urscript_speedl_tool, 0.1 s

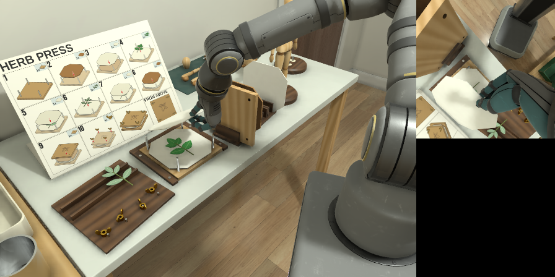R -43 438 652, -60 53 60, 38 85 -37, 0, tips 13 35 104, 18 44 105, 3 44 105. Base. Camera 586, -2 61 79, 100 2 0

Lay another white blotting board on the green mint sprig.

speedl(in_tool([-0.004, 0.070, 0.069, 0.01, -0.10, -0.06]), a=5)
rq_move(255)
set_thumb([0.000, 0.000, 0.000])
set_index([0.000, 0.000, 0.000])
set_middle([0.000, 0.000, 0.000])
set_base([0.000, 0.000, 0.00])
